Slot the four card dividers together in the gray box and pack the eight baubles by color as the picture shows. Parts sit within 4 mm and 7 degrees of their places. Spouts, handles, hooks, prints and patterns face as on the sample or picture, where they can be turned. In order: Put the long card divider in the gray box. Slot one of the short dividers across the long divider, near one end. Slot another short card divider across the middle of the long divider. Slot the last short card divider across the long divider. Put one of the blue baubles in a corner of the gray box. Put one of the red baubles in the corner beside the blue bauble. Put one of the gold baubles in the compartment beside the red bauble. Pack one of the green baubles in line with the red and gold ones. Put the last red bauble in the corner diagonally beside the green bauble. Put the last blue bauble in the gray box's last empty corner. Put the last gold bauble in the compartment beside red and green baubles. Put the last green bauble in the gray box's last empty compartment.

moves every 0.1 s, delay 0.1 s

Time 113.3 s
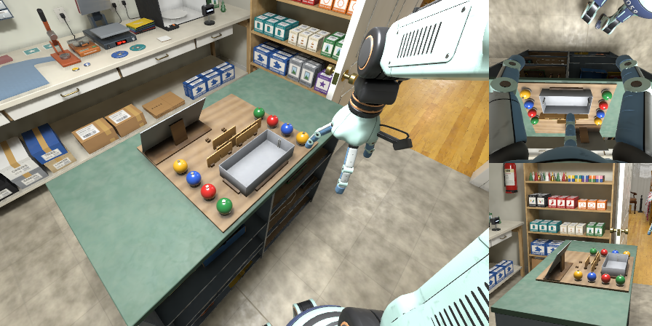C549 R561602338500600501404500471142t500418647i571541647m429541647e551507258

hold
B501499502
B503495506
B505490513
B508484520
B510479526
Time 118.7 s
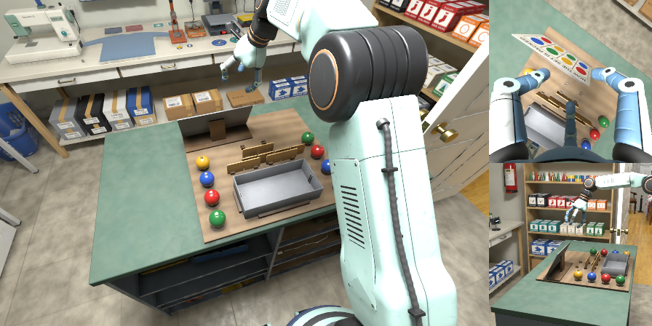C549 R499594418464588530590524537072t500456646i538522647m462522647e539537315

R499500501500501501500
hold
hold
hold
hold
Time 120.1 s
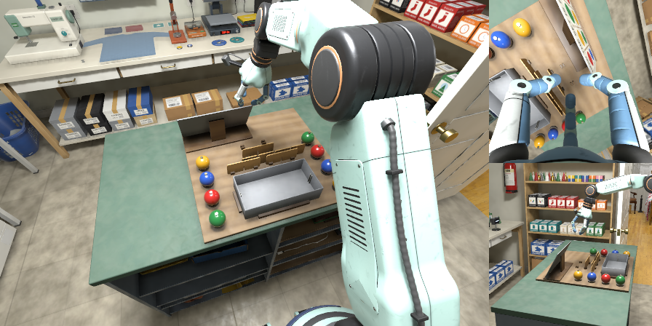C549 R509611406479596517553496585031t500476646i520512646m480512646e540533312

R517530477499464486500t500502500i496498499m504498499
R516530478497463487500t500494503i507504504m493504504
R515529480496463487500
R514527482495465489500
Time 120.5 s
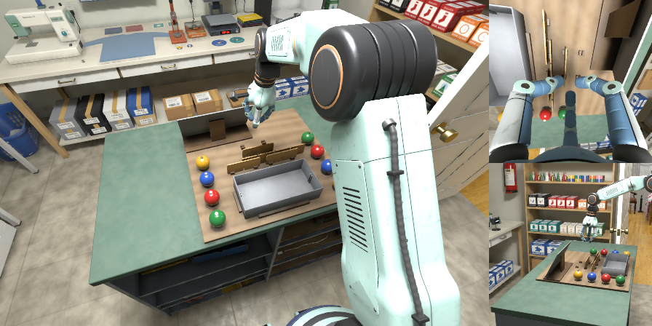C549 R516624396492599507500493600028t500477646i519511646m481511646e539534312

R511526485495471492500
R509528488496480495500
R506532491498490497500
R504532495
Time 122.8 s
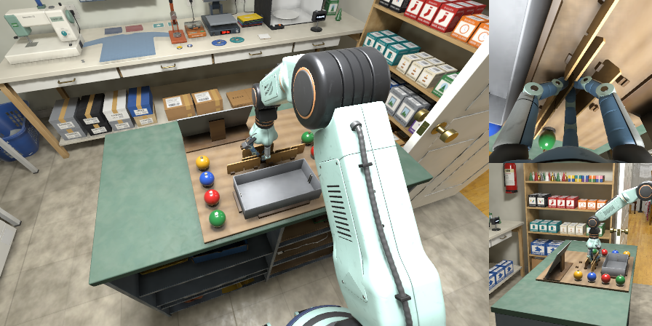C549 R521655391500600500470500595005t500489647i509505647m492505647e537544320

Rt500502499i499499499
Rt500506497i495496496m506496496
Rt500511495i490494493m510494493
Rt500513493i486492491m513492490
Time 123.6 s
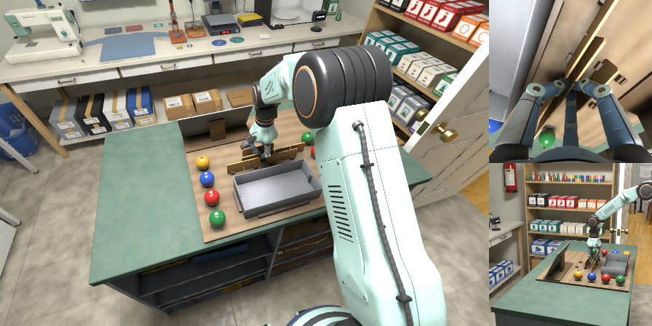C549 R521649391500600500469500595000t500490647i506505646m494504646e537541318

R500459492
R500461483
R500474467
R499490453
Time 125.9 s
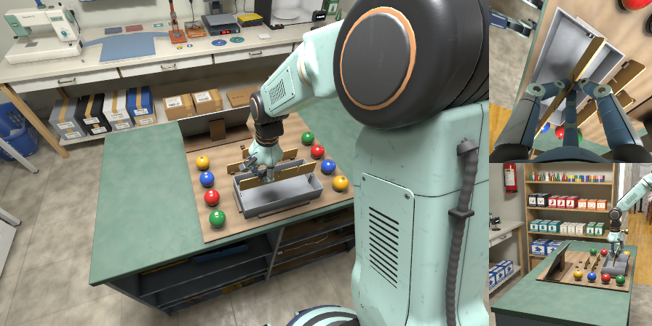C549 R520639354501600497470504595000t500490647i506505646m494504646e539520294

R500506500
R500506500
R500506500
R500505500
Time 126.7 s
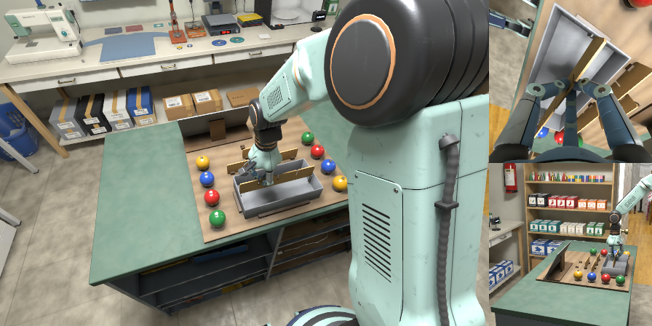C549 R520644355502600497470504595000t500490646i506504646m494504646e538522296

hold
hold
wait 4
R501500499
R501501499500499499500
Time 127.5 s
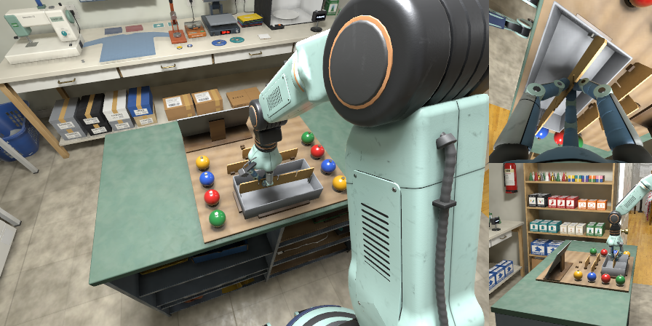C549 R520644354502600497470504595000t500490646i506505646m494504646e538522296

hold
R500501499500499499500
hold
hold
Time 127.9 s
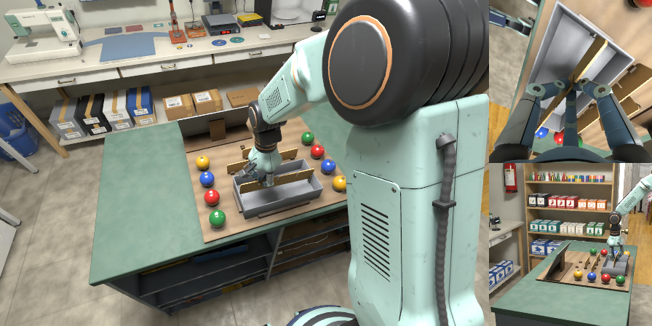C549 R520644354503600497469504595000t500490646i506505646m494504646e538522297

hold
R500501501500501499500
hold
hold
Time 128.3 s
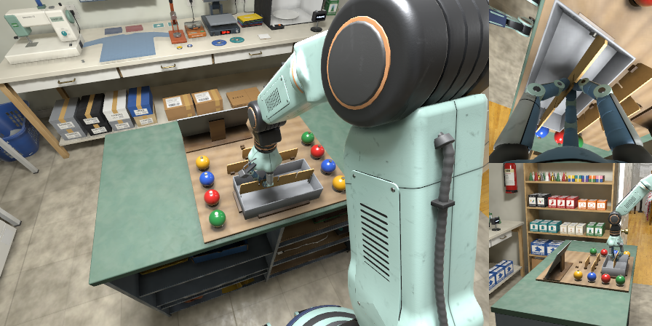C549 R520645354504600497470504595000t500490646i506505646m494504646e538522297

hold
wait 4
R500500500501499499500
R500500499
hold
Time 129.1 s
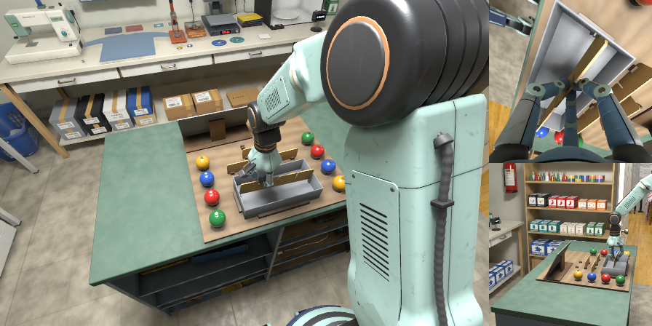C549 R520645354504600497469504595000t500490646i506505646m494504646e538522296

R500501499
hold
R500501501500500499500
hold
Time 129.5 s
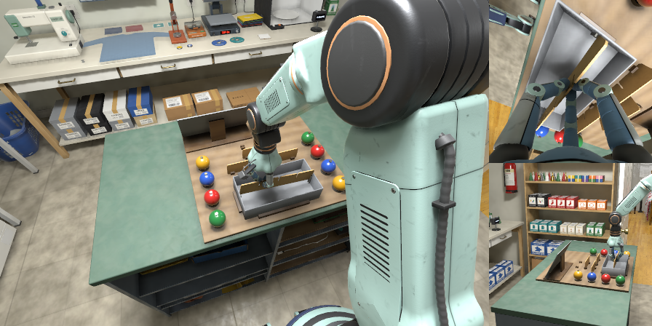C549 R520645354504600497469504595000t500490646i506505646m494504646e538522297

hold
hold
hold
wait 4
R501501500501500499500
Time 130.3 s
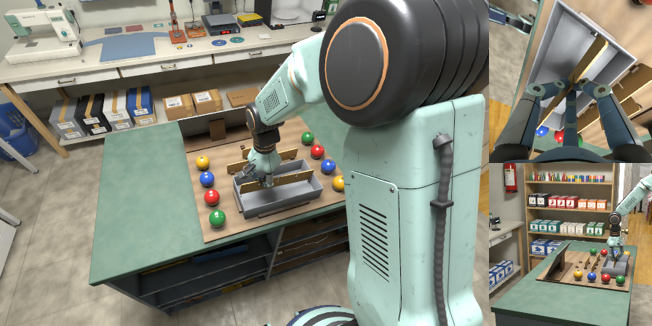C549 R520645354505600497469504595000t500490647i506505646m494504646e537522297

hold
R500501499500500499500
hold
R500501500500499499500
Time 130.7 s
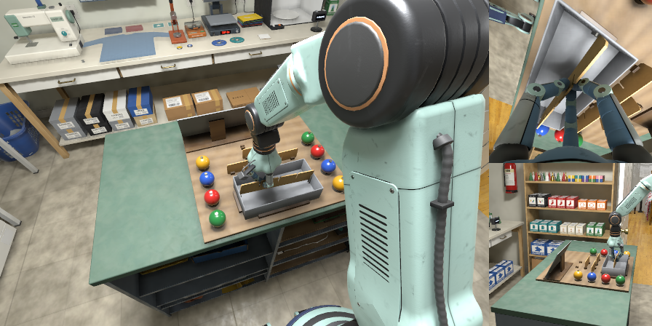C549 R520645354506600498469504595000t500490646i506505646m494504646e537522297

R500501500500500499500
R500501501
R500501501
hold
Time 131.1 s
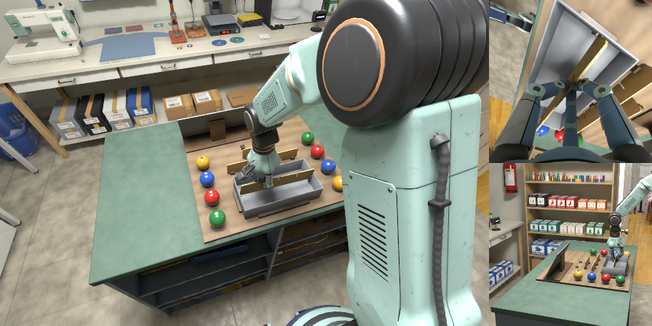C549 R520645354507600498469504595000t500490647i506505646m494504646e537522297

hold
hold
hold
R499505500500500498500
R497511500500500496500
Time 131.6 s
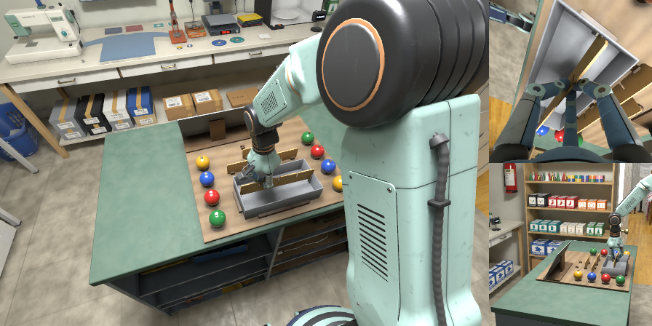C549 R520646354508600498469505595000t500490647i506505646m494504646e536523298

R497515501500500495500
R499515500
R500513500
R500510500500500499500
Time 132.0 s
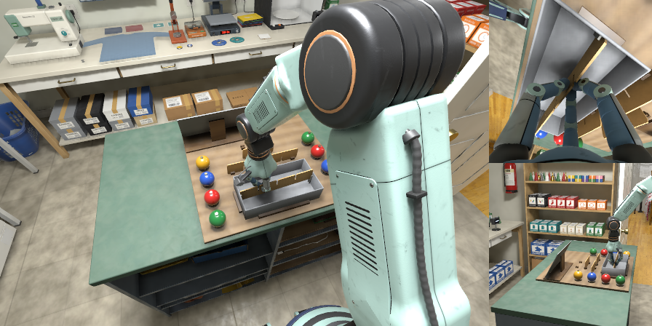C549 R519652354512599498470506595000t500490647i506505646m494504646e534526301

R500506500
hold
hold
hold
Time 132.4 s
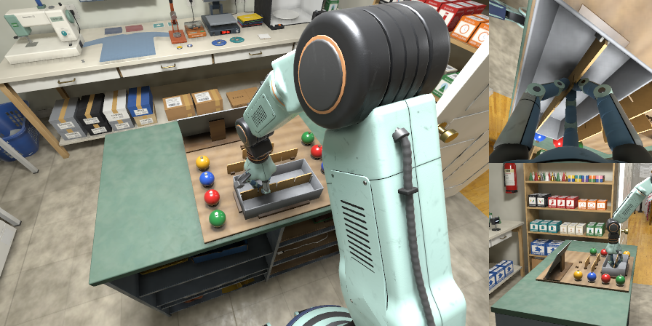C549 R519654354513599498470506595000t500490647i506505646m494504646e533527302

Rt500506497i494496496m506496496
Rt500500499i499500500m501500500
Rt500498500i502501500m498501500
Rt500496500i504502500m497502500
Rt500490500i509505500m491505500
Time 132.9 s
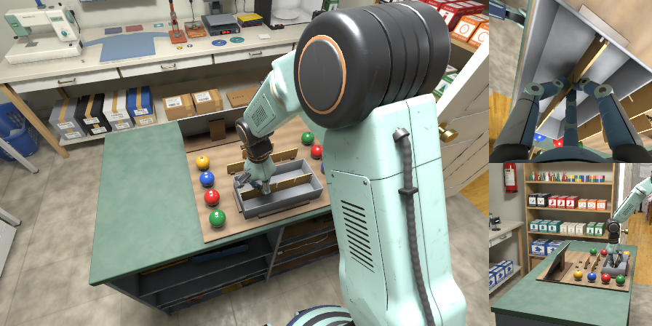C549 R519654354513599498470506595006t500487647i508506646m492506646e533527302

Ri509504500m491504500
Rt500495500i507503501
Ri504501501
Rm498501501
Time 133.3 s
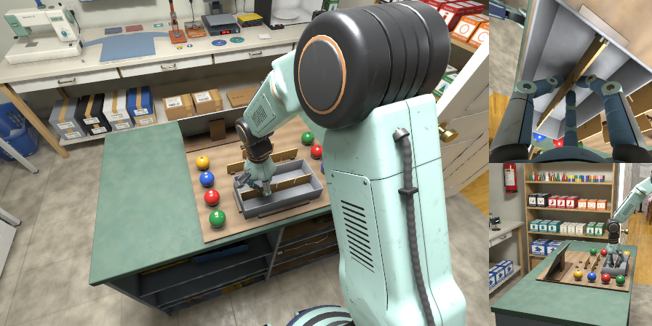C549 R519654354513599498470506595024t500479647i517510647m483510646e533527302

hold
Rm499500500
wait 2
R500492500t500496500i505503500m496502500
R499484501
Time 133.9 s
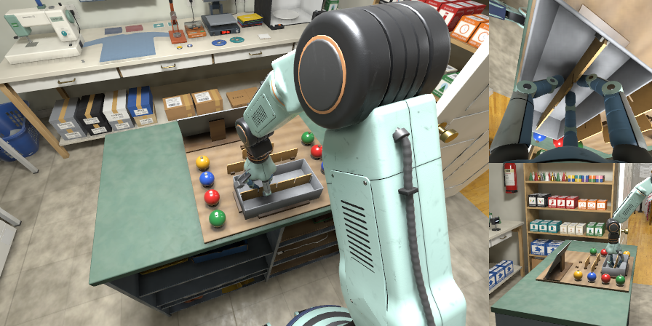C549 R519654354513599498470506595025t500479647i517510647m483510646e533526301

R496477507500500501500
R491475516500500502500
R485482527500500504500
R480492537501501505500
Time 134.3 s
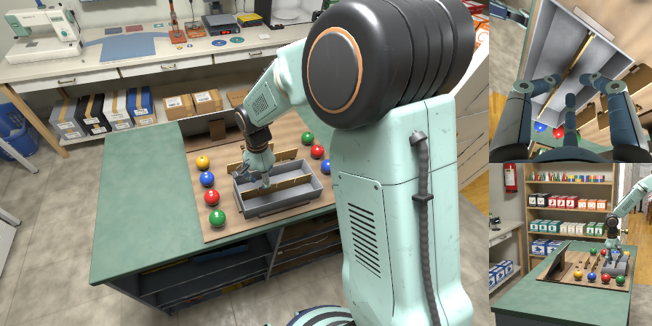C549 R515643361510599498469505595033t500475647i522513647m479512647e534525301

R478499540501501506500
R478501539501500506500
R481504534501500505500
R485506526502500504500
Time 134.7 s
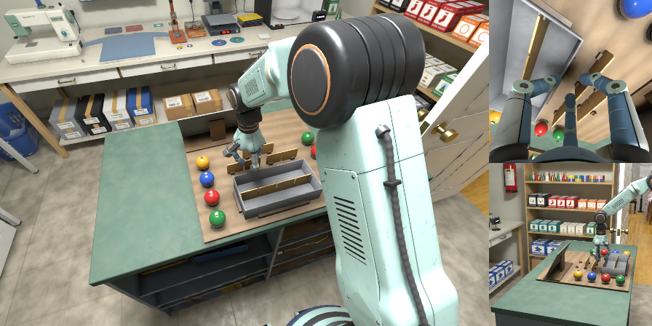C549 R507643376503600499470502595033t500475647i522513647m479512647e531534310

R491507515
R496507507
R499505502
hold
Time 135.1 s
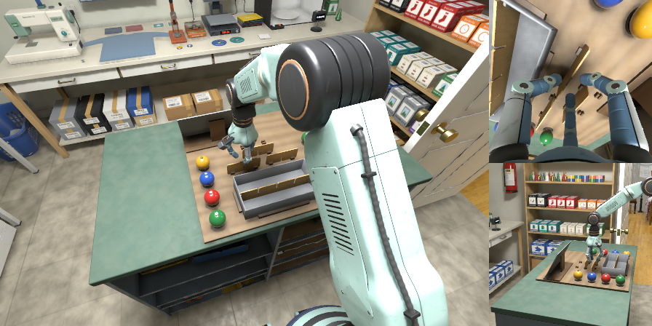C549 R504646382500600500470500595033t500475647i522513647m479512647e530538313

R500500500
hold
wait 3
R500506501t500506500i496497500m504498500
R500512501
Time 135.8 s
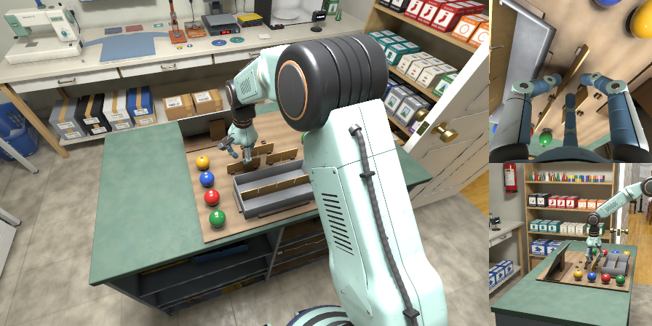C549 R504647382500600500470500595032t500477647i521512647m479512647e530538313

R500516501t500506500i495497500m504498500
R500515500t500506500i495498500m504497500
R500512500t500505500i495498500m504497500
R500508500t500506500i495497500m505497500
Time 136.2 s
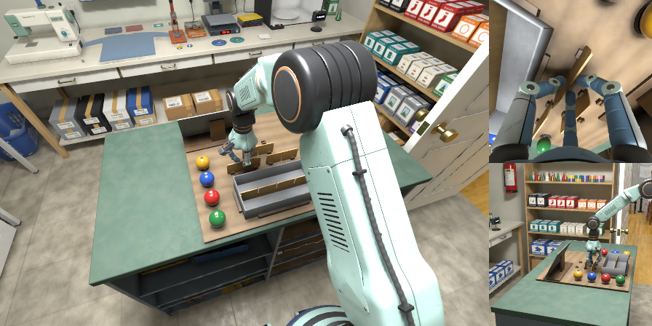C549 R504654382500600500470500595016t500486647i515509647m485508647e529541315

R500504500t500506500i495497500m505498500
Rt500506500i495497500m505498500
Rt500506500i495497500m505497500
Rt500500499i495497499m505497499
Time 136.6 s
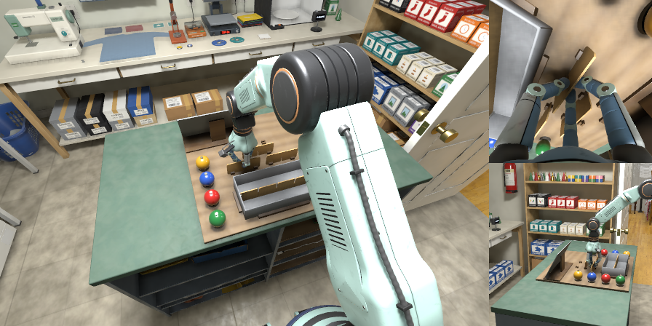C549 R504654382500600500470500595007t500491648i510507648m490507648e529541316

Ri494496499m506496499
Ri494496499m506496499
Rt500507498i497497498m503497498
Rt500512495i494496495m505496495
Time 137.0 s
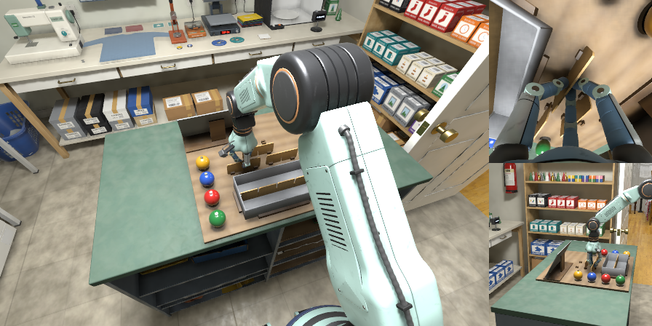C549 R504654382500600500470500595003t500489647i507505648m493505648e529541316

R500495500t500513495i490493492m510494492
R500488500t500511495m510493493
R500477500
R500468500
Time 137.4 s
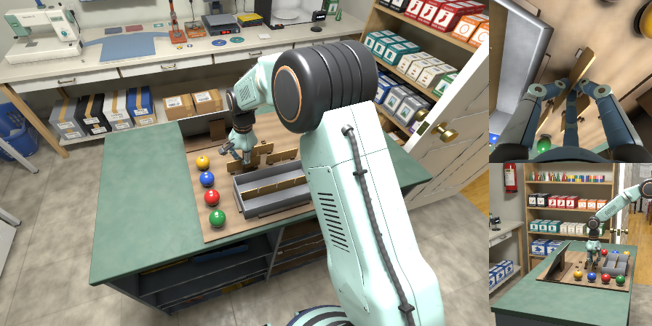C549 R504649382500600500470500595001t500491647i506505646m494506646e530539314

R502462496500499500500
R503461492500495500500
R505473486500482500500
R507489482500469500500
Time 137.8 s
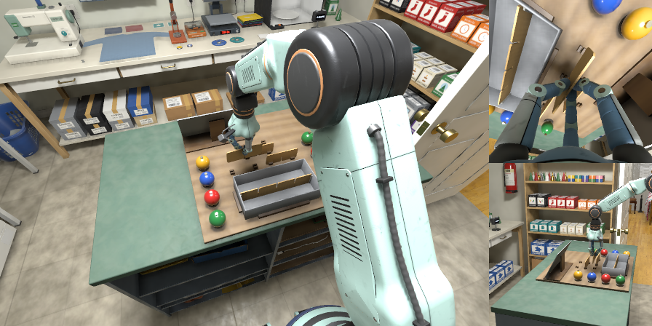C549 R505634379500600501458499591001t500491647i506505646m494506646e532531306

R508497480500464500500
R509499477501463500500
R510500475501463500500
R510500475500463500500
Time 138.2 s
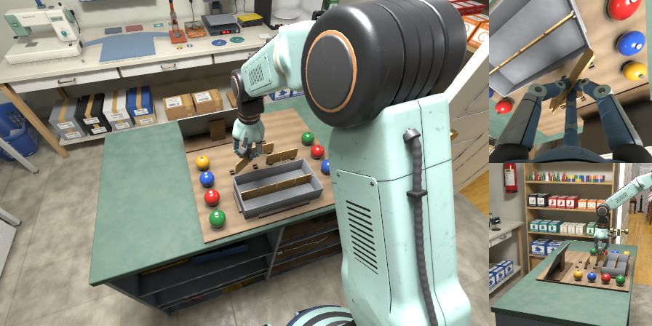C549 R509634369499600502417498555001t500491647i506505646m494506646e535524299

R510500476500463499500
R509500478501462499500
R507500481501463499500
R506501483501464499500
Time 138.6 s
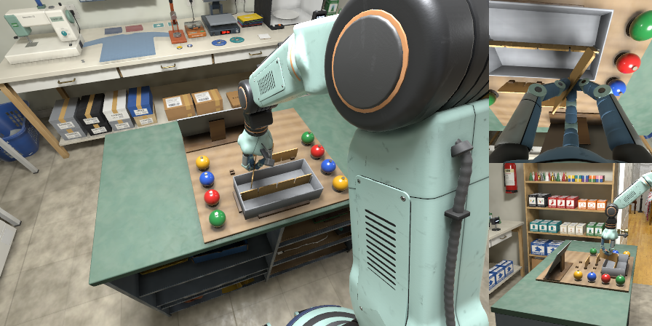C549 R513634359499600504400499502001t500491647i506505646m494506646e538519292

R506503483501471499500
R507504483500479500500
R506506487500489500500
R503508492
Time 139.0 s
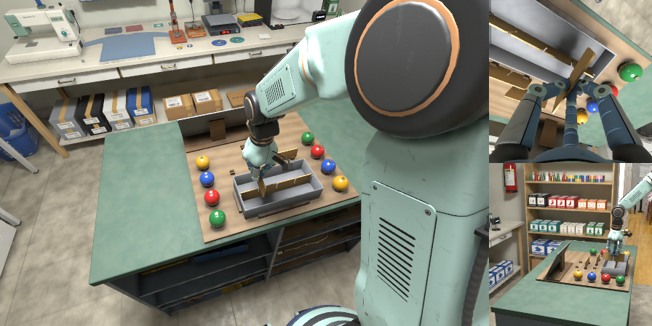C549 R515636352498600505405500469001t500491647i506505646m494506646e540516288

R501505496
R500502499500500500500
hold
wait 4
R501502500502501498500
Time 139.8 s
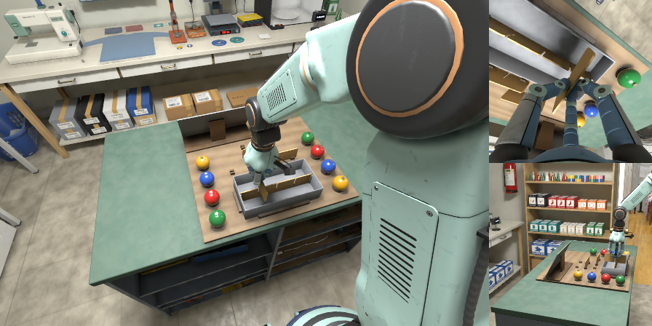C549 R516637351498600505405500469001t500491647i506505646m494506646e540516288

R500505500503501496500
R499508500
R500510500501500499500
R501509499
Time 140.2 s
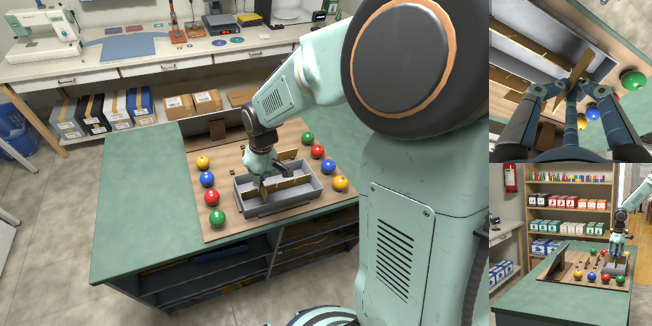C549 R516639352502600507405504470001t500491647i506505646m494506646e539517289

R501507498t500511494i491493494m508492494
R500505499
R500506500
R499507502497500499500t500510495i491492493m510493494
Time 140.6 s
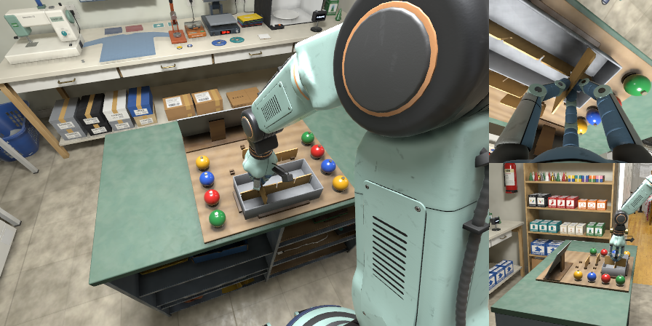C549 R516642351502600508405504470001t500492647i506506646m494506646e538518290

R499509503493500498500
R499511503
R500510501
R500507500
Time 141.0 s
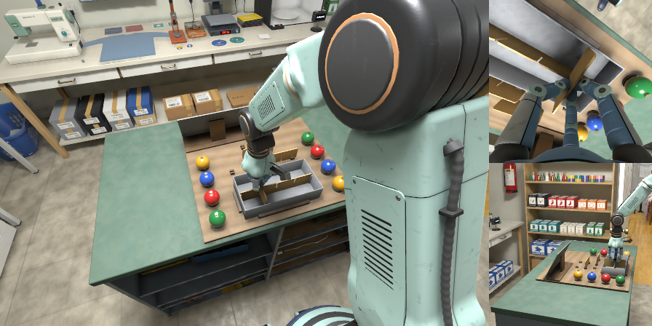C549 R516646352504600501405504470001t500492647i506506646m494506646e536521295

R500505500
hold
hold
hold
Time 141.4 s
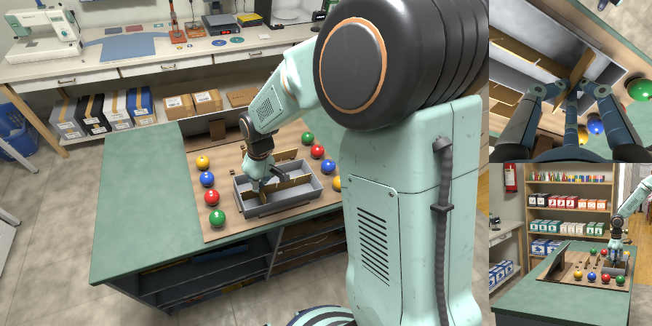C549 R515647352504600502405504470002t500491647i507506646m494506646e536522296

Rt500505498i495496497m505496497
Rt500501500i499500500m501500500
Rt500498500i502501500m498501500
Rt500496500i504502500m496502500
Rt500491499i507503499m492503499
Ri507502500m492503500
Rt500496500m495501501
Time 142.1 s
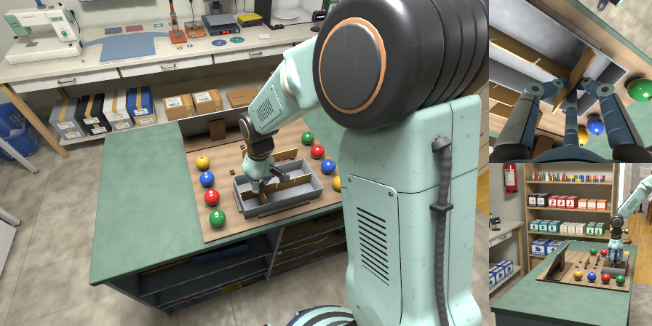C549 R516648352504600502405504470016t500483647i512509646m487509646e536522296

Rm498500501
R500496499
R500488500
R499483500499500500500
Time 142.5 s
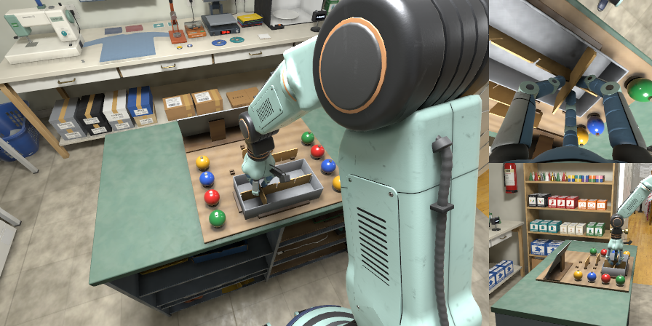C549 R516646352504600502405504470019t500482647i515509646m485509647e536521294

R497483499499500501500
R494488498499500502500
R491496498499499503500
R491504499
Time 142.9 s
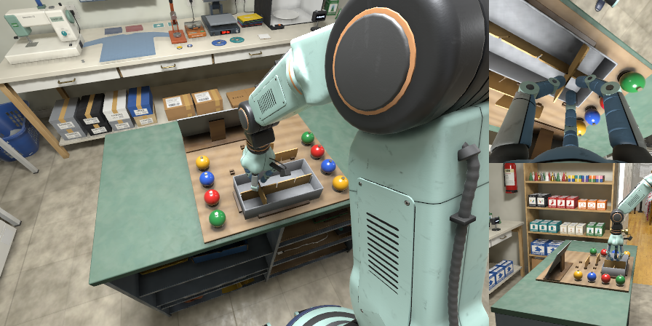C549 R514640351502600500405502470019t500482647i515509646m485509647e537519292

R496511499500500501500
R499514499
R500515499
R500514500
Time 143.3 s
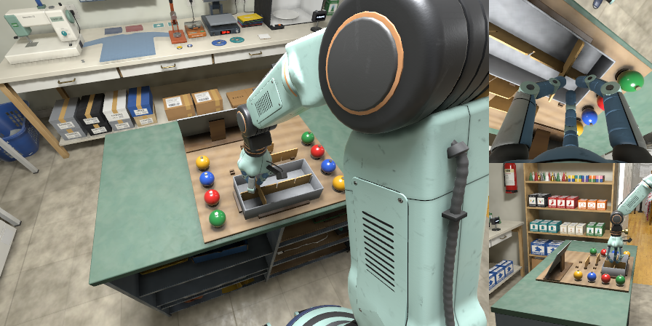C549 R512644351500600500405500470018t500484646i515509646m485509647e536521294

R500511500
R500508500t500498500
R500506499
R500504499
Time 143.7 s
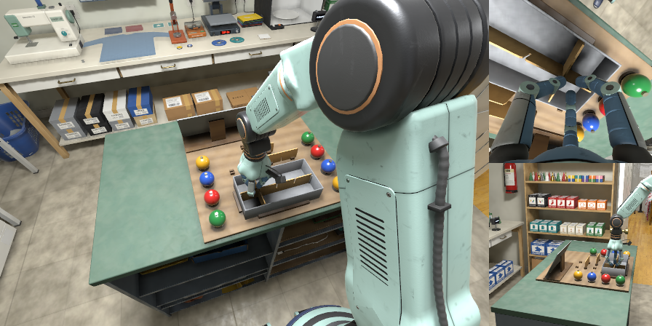C549 R512648351500600500405501470019t500483646i515509646m485509647e535522296

Rt500498501
R500502500
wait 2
R501493502t500490502i507503500m493503500
R501485506499502501500t500488502
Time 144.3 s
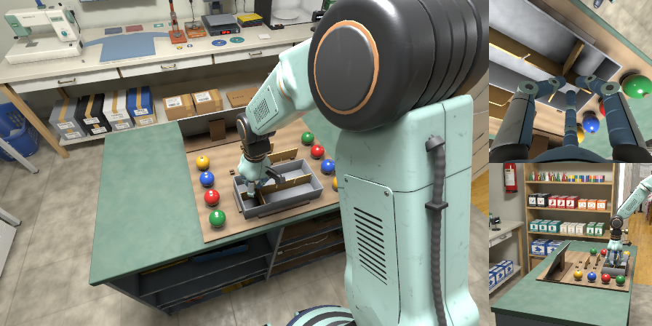C549 R512647351501600500405501470023t500480647i516510646m484510647e535522296

R502486514500512501500t500493500
R503491523500523500500t500500499
R503496533500532499500
R504499540500537499500
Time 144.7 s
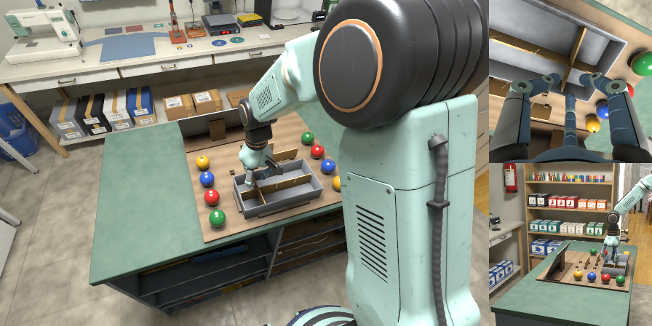C549 R513643361500600500400500500034t500474647i522512646m478512647e536524299

R505501543500539500500t500501500
R505501544501539500500
R505500544501539500500
R505500543501540500500
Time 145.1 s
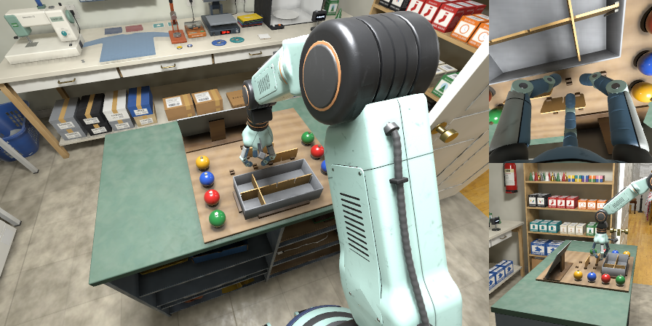C549 R515643382500600499421500561034t500475647i522512646m478512647e536533310

R504501540501540500500
R504501537501539500500
R503502531500531500500
R503504525500523500500
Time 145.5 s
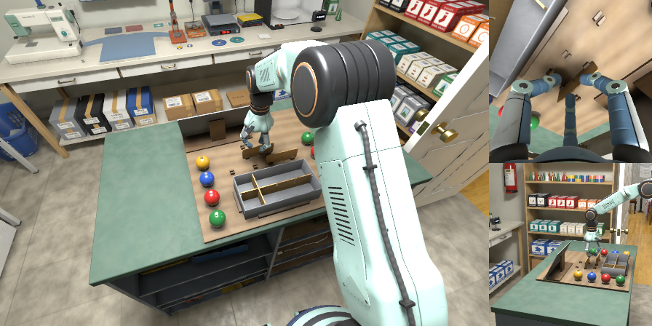C549 R517643395500600499458501591034t500475647i522512646m478512647e536543320

R502507517501513499500
R501509509
R500506503501501500500
hold
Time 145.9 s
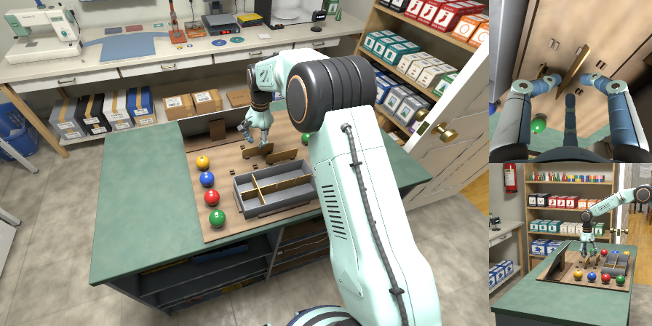C549 R518646400500600500470500595034t500475647i522512646m478512647e536548323

R500500500
hold
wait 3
R500506500t500505500i496498500m505498500
R500513501
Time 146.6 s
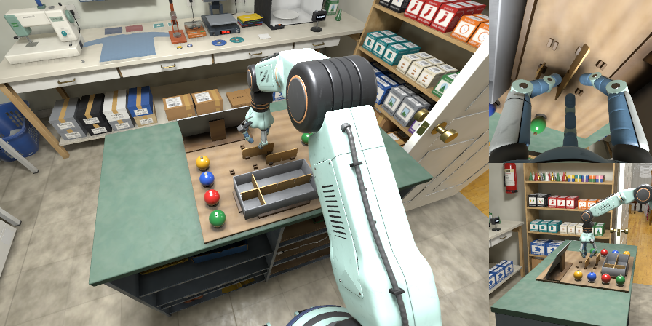C549 R518646401500600500470500595034t500475647i522512646m478512647e536549323

R499516501t500505500i496498500m505497500
R499515501t500505500i496498500m505497500
R500511500t500505500i496498500m505497500
R501508499t500505500i496498500m505497500
